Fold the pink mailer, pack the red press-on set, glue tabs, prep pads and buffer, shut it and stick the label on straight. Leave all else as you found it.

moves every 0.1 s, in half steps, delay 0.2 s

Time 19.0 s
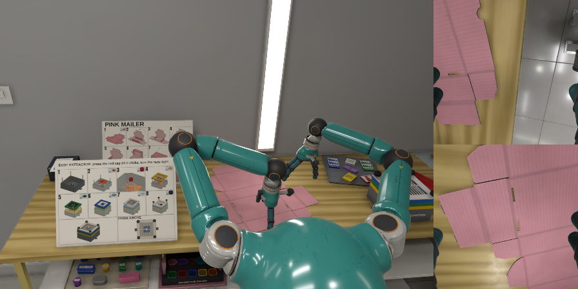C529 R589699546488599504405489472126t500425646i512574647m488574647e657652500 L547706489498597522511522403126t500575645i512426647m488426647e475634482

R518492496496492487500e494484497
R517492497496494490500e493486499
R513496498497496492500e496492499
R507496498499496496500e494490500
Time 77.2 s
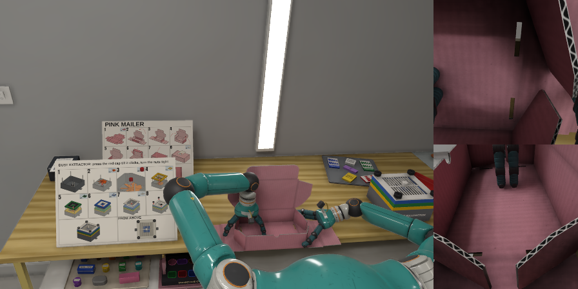C529 R581732504408538491491500600126t500414639i512581642m488580643e683699451 L532736499500600500400500490126t500575645i512426646m488426647e474658455

Rm500497501
Rt500503501m500498501
R493504502t500501500i500499500m500499500
R493504502500500500500t500499499i500501499m500501499 L499518499
Rt500498498i500503498m500502498 L500506500
Rt500497498i500504498m500504498 L500492500t500490502i500508501m500508501
L501480499t500487500i500512500m500512500
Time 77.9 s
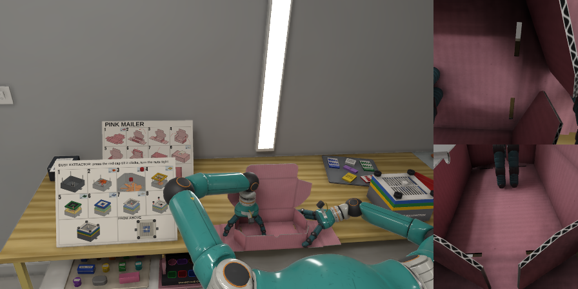C529 R581732504408538491491500600126t500411637i512583641m488582642e683699452 L532736499500600500400500490126t500575645i512426647m488426647e474658455

R497502500m500502499 L500470497i500510499m500510499
Ri500499500 L500460497t500494498i500509499m500509499
Rt500502501 L500456497t500495499i500510499m500510499e497474492
L501454496t500495500i500511500m500511500e500470492
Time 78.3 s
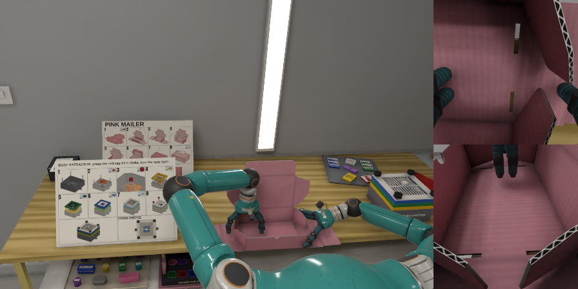C529 R581732504408538491490500600126t500408635i512588638m488585640e682699452 L532731498500600499400500490106t500562646i512439647m488439647e473656455

Ri500498501 L496456496500500497500t500494500i500512500m500511500
Rt500502501 L484460496501500490500t500493500i500512497m500512497
Ri500499500m500502498 L470470496501500482500t500492500i500512493m500512493
Rt500504503i500497502m500496502 L459488496501500473500t500492500i500513486m500513487
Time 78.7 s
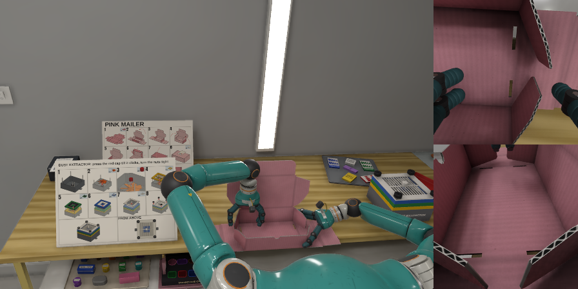C529 R580732504408538491490500600126t500408635i512587638m488585640e682699452 L532721498502600500400502491087t500556646i512452647m488451647e472651453

Rt500507504i500495502m500493503 L450502496502500469500t500492498i500511487m500511487
Rt500511506i500492504m500490505 L449508498504500467500t500491494i500504493m500504493
Rt500512506i500491504m500491504 L448508496504500467500t500491491i500502497m500503496
Rt500509505 L448512491502500469500t500490487i500501498m500501498
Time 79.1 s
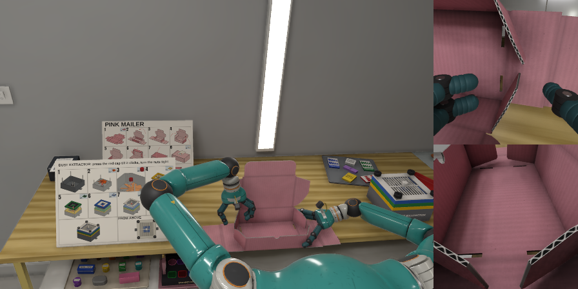C529 R581732504408538491490500600126t500412637i512585639m488582642e682699452 L522719497525597502404525491059t500544644i512468632m488468633e455655441

Rt500506503i500497502 L449516484503500475500t500489492i500502499m500502499e451518447
Rt500504502i500501500 L454520475503500483500t500502501i500500499m500499499e461508451
Rt500503502m500496502 L461522471501500490500t500501500m500500499
Rt500501501i500501500m500497502 L466524469500500494500t500499496
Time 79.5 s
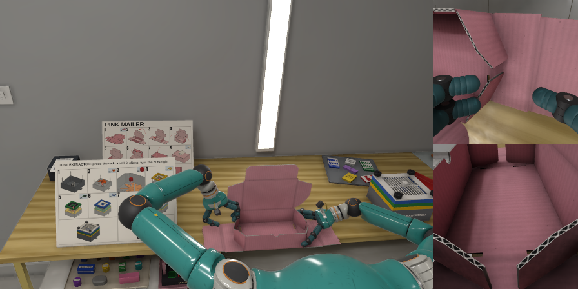C529 R581732504408538491490500600126t500415638i512581641m488580642e682699452 L511721494543590504410543492047t500533634i512469631m488469631e444659429

Ri500502499m500498501 L467524468t500495498i500504499m500504499
Rt500500501i500501500m500498501 L468524466499500499500t500501500i500501500m500500501
Rt500499500m500498501 L468524466t500500499m500500501
Ri500501500m500498501 L468524466500500497500t500499497i500498500
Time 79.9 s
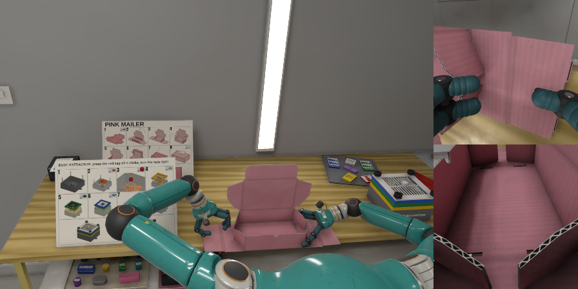C529 R581732504408538491490500600126t500413638i512583640m488581642e682699452 L504726486545589504411546492045t500533632i512471630m488471630e439660421

Rm500499501 L471522469m500499500
L474518475
L483520480
Rt500501500 L493530490
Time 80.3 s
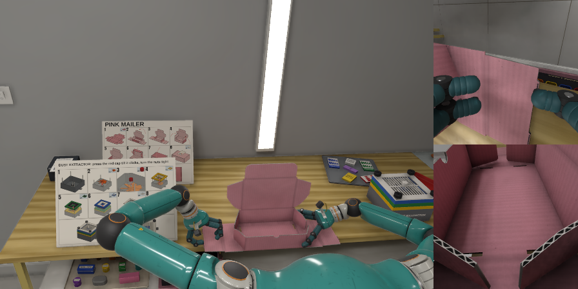C529 R581732504408538491490500600126t500411637i512585640m488582642e682699452 L498731480547588504412547492046t500532630i512469630m488469631e436660414

Rm500499500 L500540497
L504542501
L503538500
L500522500
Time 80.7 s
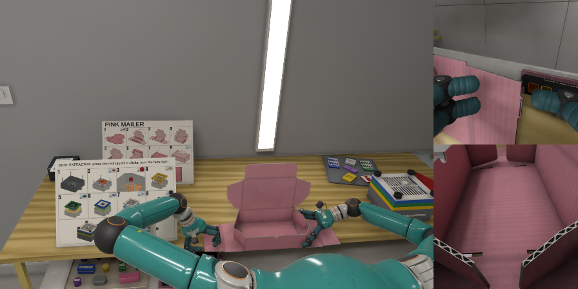C529 R580732504408538491490500600126t500410636i512585640m488582642e682699452 L497739479547588504412547492046t500532630i512469630m488469631e435663414

hold
hold
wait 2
L523498503
L541496507e512498525
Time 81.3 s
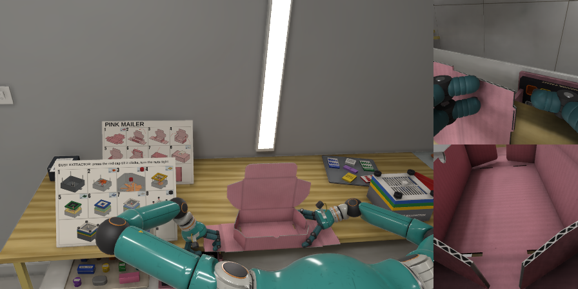C529 R580732504408538491490500600126t500410636i512585640m488582641e682699452 L497741479547588504412547491046t500532630i512469630m488469631e436664415

L543486508499500507500e515488528
L531474511499500516500
L517470522499500521500
L508474538499500521500
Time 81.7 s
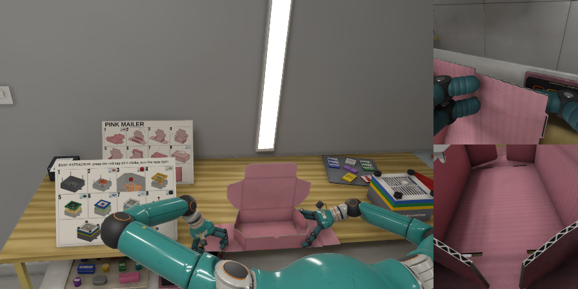C529 R580732504408538491490500600126t500410636i512585640m488582641e682699452 L505739480543590503410543491046t500532630i512469630m488469631e438663419

L501488551497500517500
Ri500498501 L501498557497500511500
L511502549499500507500
L523500536
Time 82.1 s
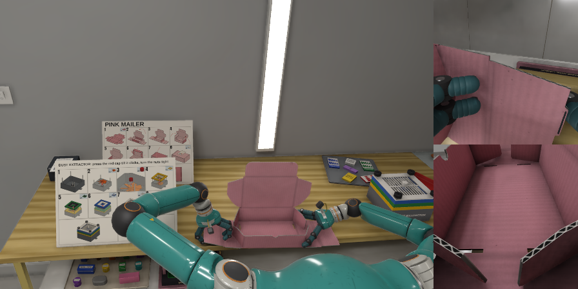C529 R581732504408538492491500600126t500411636i512586639m488583641e682699452 L505735490529596502405529491047t500533630i512469630m488469631e444662430

L533498521501500504500
L535492509502500507500
Rt500502501e497500503 L527474504499502513500e524478524
Ri500496502 L516456501497502514500t500497500e523466517
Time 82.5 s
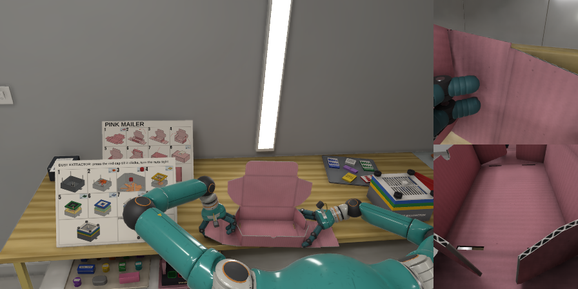C529 R581732504408538492491500600126t500411636i512586639m488583641e683699452 L510735495526597502404526490048t500534630i512469630m488469631e448662436

Rt500503502i500493504m500497502 L510446501499500501500
Rt500504503i500490505m500496502 L508440500503500486500t500495499
Rt500505503i500489505m500495502 L517440503503500480500
Rt500504502i500491504m500498501 L531444502501502479500t500494499
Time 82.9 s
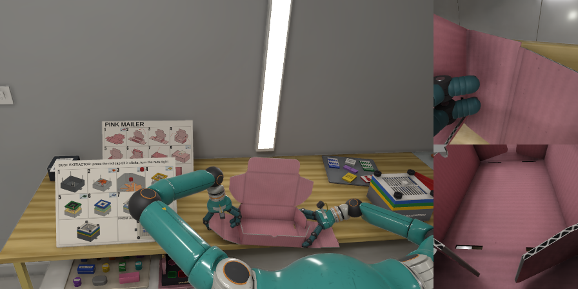C529 R581732504408538492491500600126t500411636i512587638m488582642e683699451 L512725496522598501403522490049t500535630i512469630m488469631e452657438

Rt500502501i500494503m500498501 L544452504501502482500t500494499
Ri500498502 L551460505501500484500t500496499
Rm500501500 L555466506503500486500
Ri500502500 L558472506501500487500e520494520
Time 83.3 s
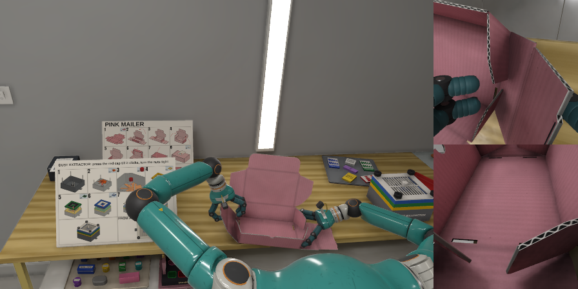C529 R581732504408538491491500600126t500413637i512583641m488579643e682699452 L521713496536593503407536491044t500530629i512469630m488469631e451655437

Ri500503498m500507496 L561480506500500492500t500499499e524490521
Ri500503498 L562490508501500493500
L564500506501500493500
Ri500502499 L564508506501500493500t500500499
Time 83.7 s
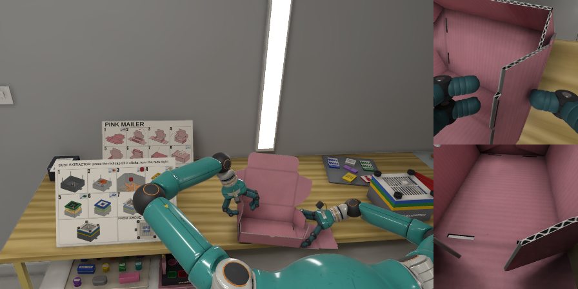C529 R581732504408538491490500600126t500413638i512586639m488584641e682700452 L534709498542591504410542491044t500530629i512469630m488469631e456654442

L562518505501500493500t500500501
Rt500501501i500499500 L557526505500500492500t500499501
L535526504500500489500
Rt500502502i500498501 L510518501501500484500e490514496
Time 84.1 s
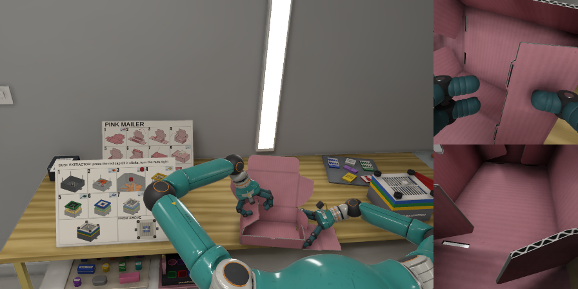C529 R581732504408538491490500599126t500411637i512588638m488586639e682700452 L547711499547588504412547491045t500531628i512469630m488469631e462657448

L470498496503500483500t500500502
L439480494504500484500t500501502
L426476492501500487500
Rt500502501 L432480492500500492500
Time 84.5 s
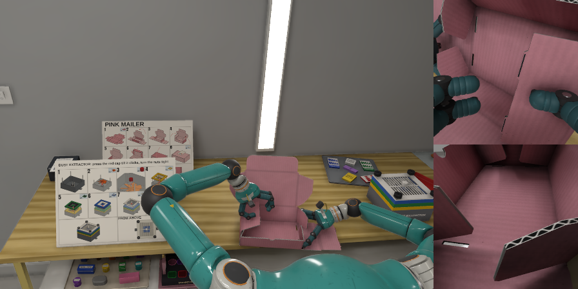C529 R581732504408538491490500599126t500411638i512587639m488586639e682699452 L545711499555583505417555492044t500530629i512469630m488469631e459659446

Rt500502501 L460488495500500494500t500502501
hold
L500500500
hold
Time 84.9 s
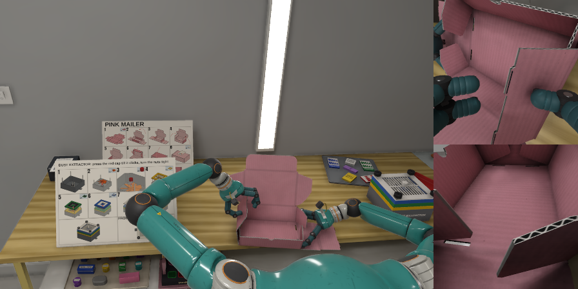C529 R580732504408538491490500599126t500412638i512587639m488586639e682699452 L534707497560580505421560492046t500532630i512469630m488469631e450660437

Lt500501501
Rt500498498i500503498m500504497 L497500500500502500500t500498500i500504501m500504500
R500500497500504500500t500488489i500512492m500513491 L486500503500508500500t500490500i500510501m500505500
R501502496500506500500t500484484i500515490m500516490 L475500506500514500500t500490499i500506501m500505500
R501502496500508500500t500486487i500513492m500512492 L466498506500516503500t500495499i500505500m500505500
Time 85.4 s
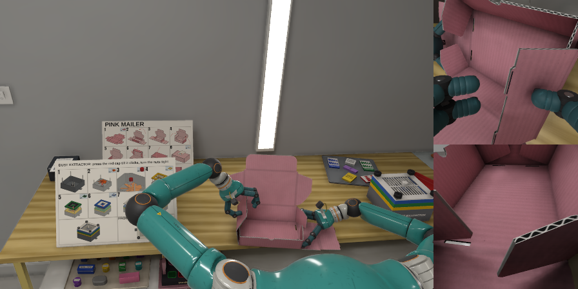C529 R580732504408538491490500600126t500411637i512588638m488588638e683699452 L533707498560580504420560493044t500532631i512471631m488471631e450660437

R501502493500510500500t500494495i500506496 L463498506500518503500t500503499i500504500m500505500
R503502491500512500500 L462502508500518500500t500503499i500501499m500501499e501502501
R503504491500512500500t500498499 L459506508500514500500t500499499i500503499m500501499
R501504493500512500500 L456510508500506497500t500496499i500504499m500502499
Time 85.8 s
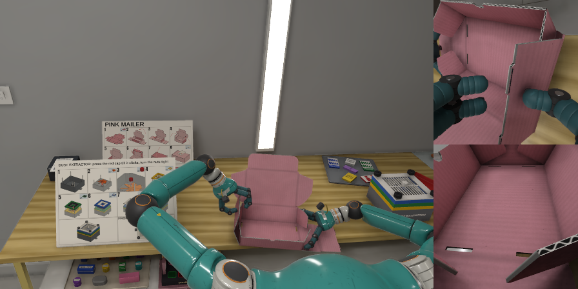C529 R581732503408538496496500600126t500400627i512603628m488602629e685699450 L527707499559580498420559502032t500525630i512477631m488476631e450662437

R501504493500512500500 L455514509500502497500t500495498m500503499
R501500493500510500500 L459512508500500497500t500496498i500504498m500504499
R503500494500506500500 L469510506500500497500t500496499i500503499m500504499
R500500497500504500500 L483504503t500500502i500497501m500500501
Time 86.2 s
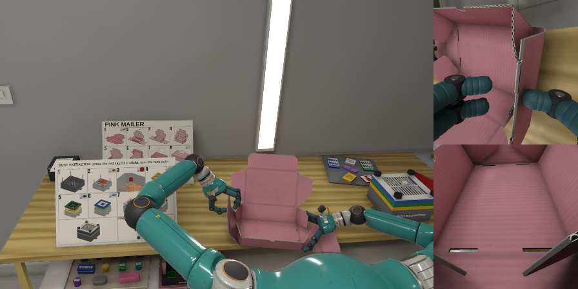C529 R581733502408538506506500600126t500398626i512602629m488602629e688697446 L516709501561579494421561507026t500523628i512481630m488478630e448664436

hold
R500500500
hold
hold
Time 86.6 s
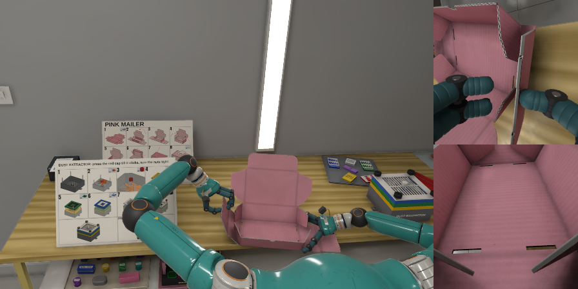C529 R581733501408538508509500600126t500398626i512602629m488602629e689696445 L513710501562579494422562507025t500522629i512480630m488480630e448664435

hold
hold
R501500499
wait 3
R497500500 L474498495500486503500
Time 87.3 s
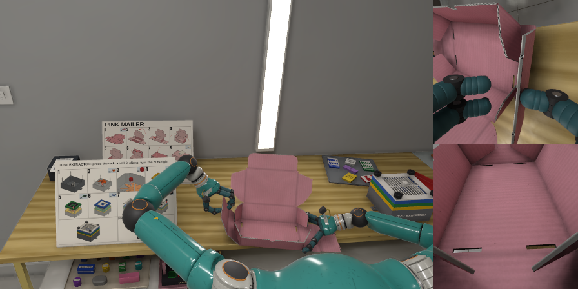C529 R582733501408538508509500600126t500398626i512602629m488602629e689696445 L513710501561579494422562507026t500522630i512479631m488479630e448664435

R494502500 L450496488499470504500
R493502499 L439496482500466503500e461478437
R493502499 L440498481500468500500
L443504478500474497500
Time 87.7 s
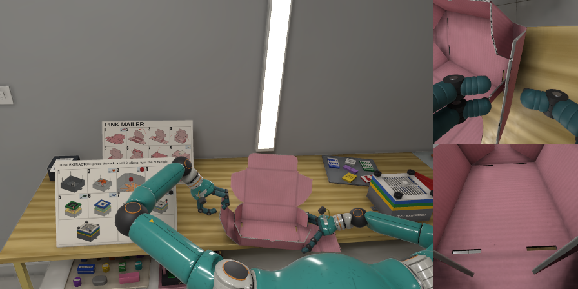C529 R581733501408538508509500600126t500398626i512602629m488602629e689696445 L506710500560580502420560496026t500522630i512479631m488479630e444663430

R497500500 L449510475500482497500
L469506483500492497500
hold
L500502500500500500500
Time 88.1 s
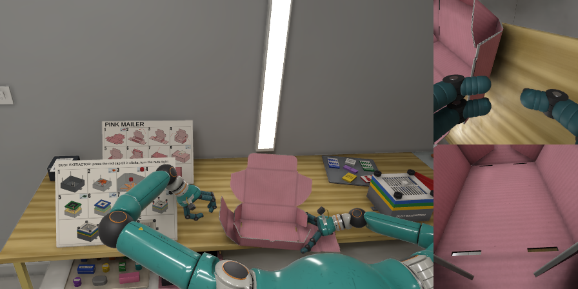C529 R580733501408538508509500600126t500398626i512602629m488602629e688697446 L494711495560579513423562482026t500522630i512479631m488479630e437660416

hold
hold
R497500500 L509528503501500493500
R496500501500504500500 L518558504504500484500
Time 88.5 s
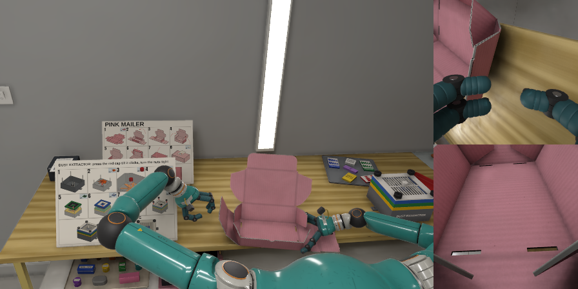C529 R580734501408538508509500600126t500398626i512602629m488602629e688697446 L494711495560579513423562482026t500522630i512479631m488479630e437660416

R493500502 L531566502504502482500
R493500502500504500500 L544556504504506482500
L555536504504510484500e509524528
Rt500504504m500495503 L564518503503514486500
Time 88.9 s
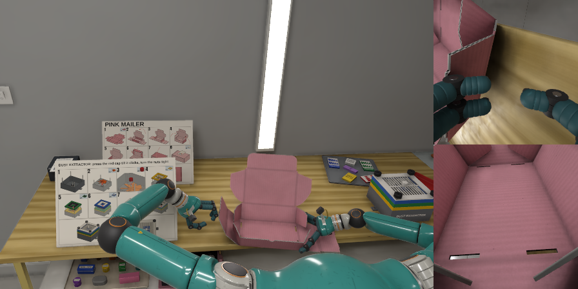C529 R579733501408538510511500599126t500398626i512602629m488602629e688696446 L500722496569571514430570484026t500522630i512479631m488479630e436665417

R500498500t500501500m500487508 L567502503503516489500
R500496500m500487508 L567500503501518490500
R501496499t500504503i500496503m500499501 L555498504501518496500
Rt500516510i500487509m500494504 L545496502500516500500
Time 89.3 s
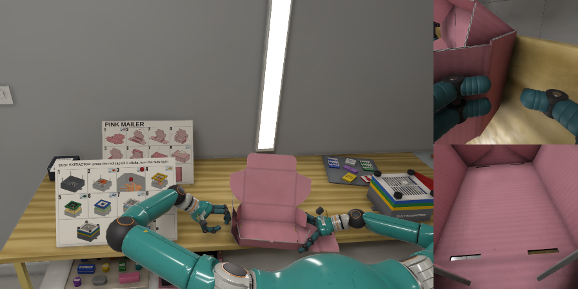C529 R579733501408538511512500599126t500399626i512602628m488592635e688696446 L515725496577563506437578494026t500522630i512479631m488479630e440672425

R501498499t500527516i500479514m500485509 L537494502500514506500
R503496500t500528514i500478513m500480510 L534496502500512511500
Rt500528512i500475511m500477508 L531496500502510516500e520478525
R500500500t500527511i500476509m500474508 L528496500500508517500
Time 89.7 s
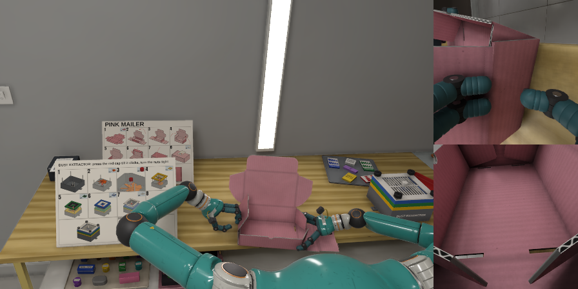C529 R579732501408538511512500599126t500415637i512589638m488584641e689696446 L524724497575566497434575502025t500522630i512480629m488479630e445673432

Rt500522510i500484506m500476508 L531498497499508518500m500498502
Rt500519508i500490504m500478507 L530502495500506520500i500495504
Rt500516507i500494503m500480507 L524504495502504513500i500493505m500494504
Rt500511505i500498501m500485505 Li500492506m500493505
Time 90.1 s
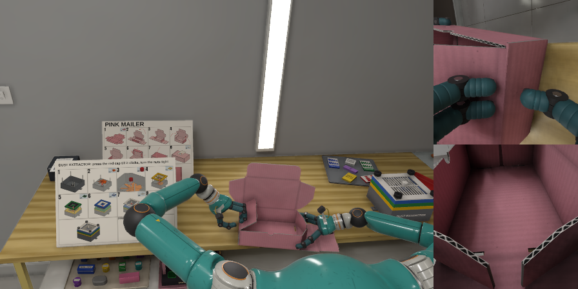C529 R580732501408538510511501599126t500418639i512581641m488580642e689695446 L528723496566575494425566506022t500522630i512483627m488483627e449668437

Rt500506503i500502499m500489504 Lm500494504
Rt500501501i500505497m500491504
Rt500498500i500506497m500495503
Rt500498499i500501500m500496502
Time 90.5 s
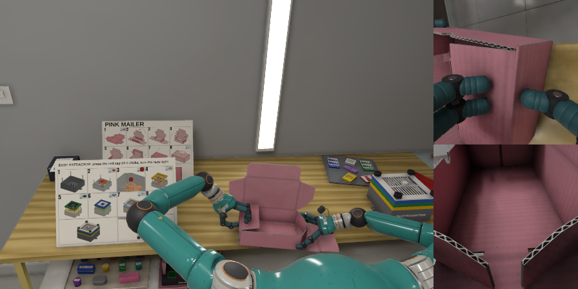C529 R580732501408538510511501599126t500416639i512583640m488580642e689695446 L529723496564576494424565507028t500522629i512477631m488477632e450668438

R496502499t500501501i500497502m500495502 L504506499499500510500
Ri500496502m500496502 L504508499500500525500i500499501m500501500
Rt500501501i500499501m500498501 L506508500502502538500t500499500i500500501
Ri500501500m500499501 L506510500503502545500
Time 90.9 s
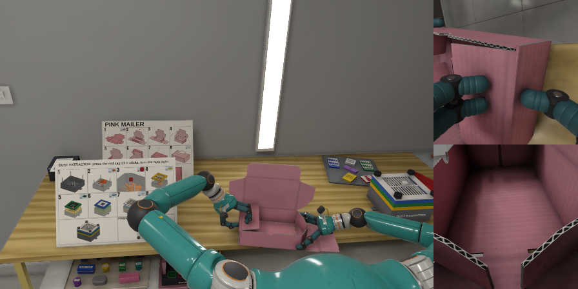C529 R580732501408538511512500599126t500414638i512584640m488581642e689695446 L529723496560580494421561507029t500523630i512476632m488476632e450667439

Rt500499500i500502499m500500501 L504516499505500549500i500501500m500501500e546458533
Rm500501500 L503522500503500551500i500501500e556458537
L500530500502500547500m500501500e556474537
Ri500501500m500501499 L499538501503498540500i500501501m500501501
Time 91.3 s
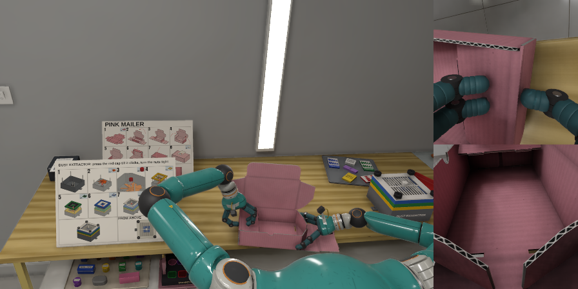C529 R579732501408538511512500599126t500413638i512585639m488583641e689695446 L530724496531595497406531509027t500522630i512477631m488478631e457659444

Ri500501500 L499540504503498528500
L497544506500500517500t500501500i500501500m500500501
L497544509500500511500t500493496i500508496m500507497
L496540510500500511500t500485492i500514493m500513493
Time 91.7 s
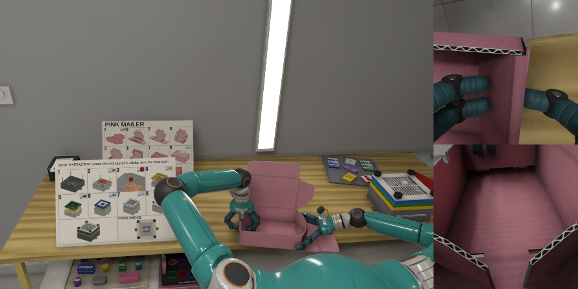C529 R579732501408538511512500599126t500413638i512588638m488585640e689695446 L529733497506600499401506509027t500522629i512478632m488478631e469656452

L497526509502500510500t500481489i500517491m500517491
L499514504t500486493i500511494m500511494
L497510503t500486495i500510497m500510497
Rt500501500 L499506501t500488497m500508498
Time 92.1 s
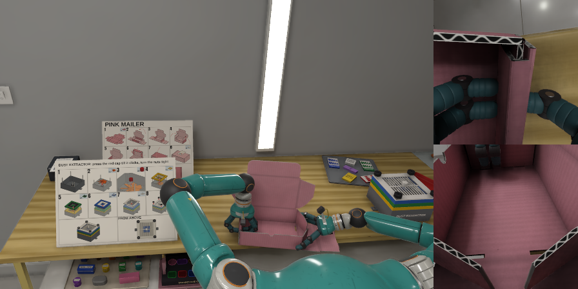C529 R580732501408538511512500599126t500412638i512589637m488586639e689695446 L528738499499600500400499509006t500512623i512489626m488489625e472658454

L496506501t500488496i500509498m500509497
L494510503t500487495i500511497m500511496
Lt500487494i500513495m500513494
Lt500487494m500514494
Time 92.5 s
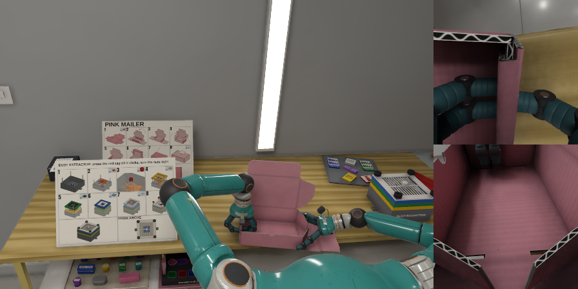C529 R580732501408538511512500599126t500412637i512589637m488586639e689695446 L528737499500600500400500510005t500510625i512488628m488488628e471658454

L496512501t500486493i500514494
Ri500497502m500498501
hold
Rt500501501
Lt500487493m500514492
R497500500500498500500i500499500m500499500 Lt500493497i500507497m500507497
R497502503500494500500t500500499i500501500m500501500 Lt500501500i500501500m500501500
Rt500498499i500502499m500502499 Lt500502500i500499500m500499500
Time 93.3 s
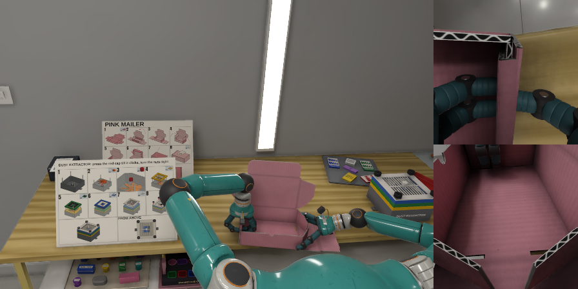C529 R580732501408538511512500599126t500412638i512589637m488585639e689695446 L528737499500600500400500510005t500510626i512489629m488489629e471658454

R497500503t500496497i500503498m500503498 Lt500503500i500497500m500497500
R514496500t500495496i500503497m500504497 L494494506t500504501i500496501m500496501
R538494498t500491492i500509494m500511493 L499466513t500507502i500493501m500493501e507478498
R558486489500500494500t500489491i500511493m500514491 L503440517t500507502i500494501m500493501
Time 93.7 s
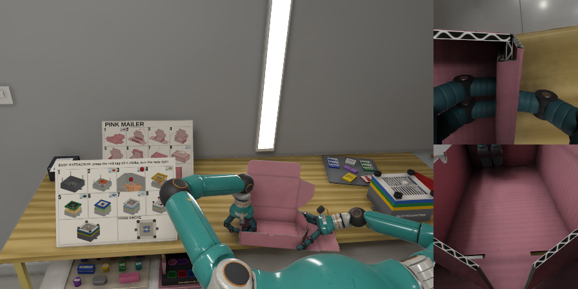C529 R580732501408538509510500600126t500409635i512592635m488589638e689696446 L527737499500600499400500509010t500513626i512486629m488486629e471658454

R566476484500498489500 L506426520t500505502m500496501
R565468479497498483500t500495496e531424471 L495432520t500503502
R556468474495500479500t500498498e526420470 L479454519
R538474481498500482500i500499500e518442476 L475482514
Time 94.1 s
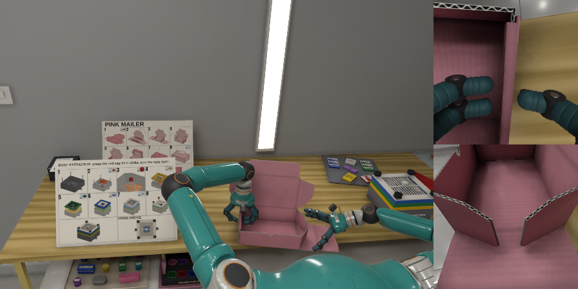C529 R594728498411545508509500600126t500399627i512603628m488602629e696686439 L527723503500600500400500509023t500520629i512480630m488480630e473652453

R517490491500500492500e506474491 L485510507
L494526503
L500524500
L497528500i500499502m500499502
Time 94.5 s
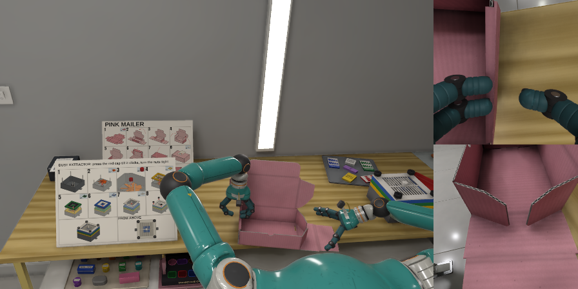C529 R599724495415552508510500600126t500398626i512601629m488602629e698678436 L524722505500600500400500510023t500521629i512481629m488481629e472652453

L494534500499500501500i500498503m500498503
L494536500i500497505m500496505
Li500495506m500495506
L492532500i500494507m500494507
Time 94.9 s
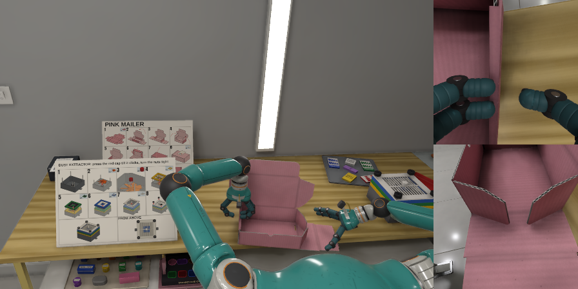C529 R599724495415552508509500600126t500398626i512601630m488602629e698678436 L525723505501600500401501510020t500521629i512483626m488484626e472653453

Li500493508m500493508
Li500492509m500492509
Li500492509m500491509
Li500491510m500491509
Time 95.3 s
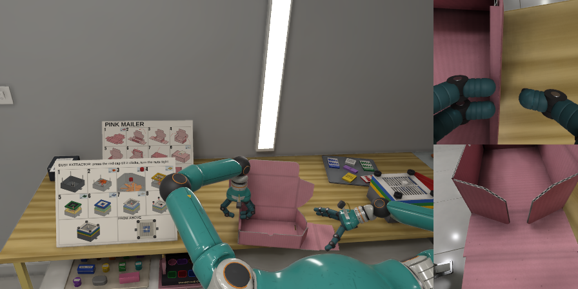C529 R599724495415552508509500600126t500398626i512601630m488602629e698678436 L525723505501600500401501510021t500521629i512483626m488483627e471653453

R497502506 Li500491510m500490509
Li500490510m500489509
R499502507 Li500489510m500489509
Lm500488509
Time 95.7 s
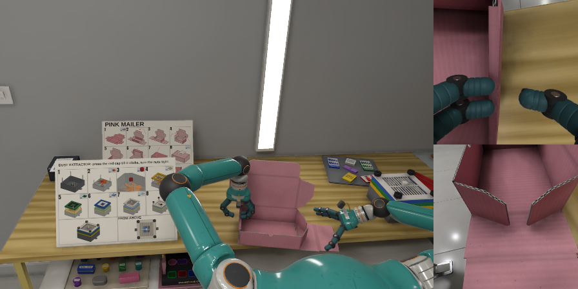C529 R599724495415552508509500600126t500398626i512601630m488602629e698678436 L525723505502600501401502510022t500521629i512482628m488482629e471653453

Li500489510m500488509
Li500488509m500488509
L494522500i500488509m500488509
L494502500i500488509m500487509
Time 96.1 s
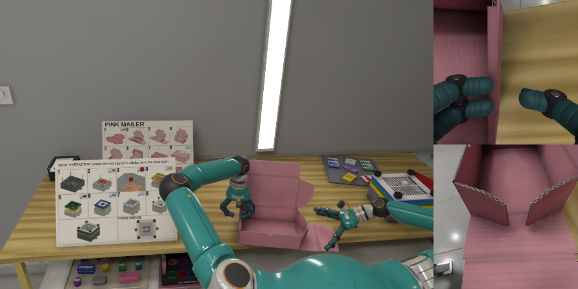C529 R599724495415552508509500600126t500398626i512601630m488602629e698678436 L525722505502600501401502510023t500521629i512481630m488481630e471653452

L497482500m500488507
L503466500
L511466500i500502498m500501498
L521482498i500508494m500508494
